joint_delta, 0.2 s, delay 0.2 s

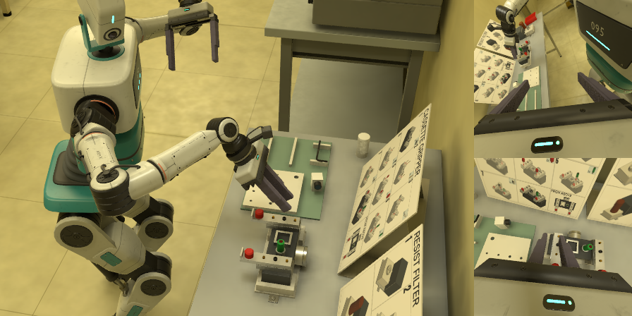R joints 129 74 -121 117 -109 71 59, 530 -391 123, 59 -15 -79, -24 -97 0, 30. L joints 68 42 -22 128 -65 90 -25, 303 60 261, 1 -77 -63, -92 25 -32, 128. Torso joints 290. Base. Camera 368 -1552 1269, 3 76 -65, 100 -5 -2

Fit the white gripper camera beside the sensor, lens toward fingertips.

R443352508461503434570528 L498501501500500500499500 B500500500
